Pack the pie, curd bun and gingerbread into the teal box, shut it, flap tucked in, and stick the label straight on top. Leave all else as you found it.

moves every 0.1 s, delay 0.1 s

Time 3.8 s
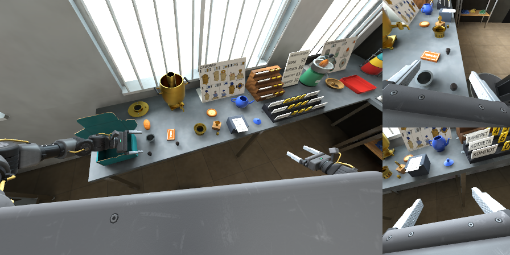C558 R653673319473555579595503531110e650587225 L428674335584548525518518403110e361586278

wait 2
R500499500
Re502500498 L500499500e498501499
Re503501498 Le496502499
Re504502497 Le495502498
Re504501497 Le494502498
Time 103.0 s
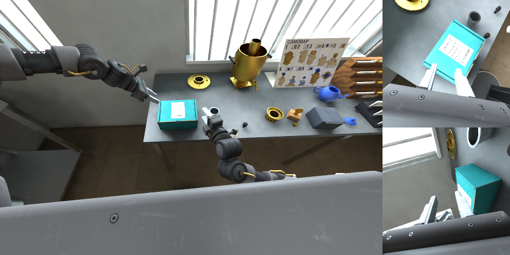C558 R516619346467521592505598480040e591637265 L458618368552582522540500408040e383535310

done
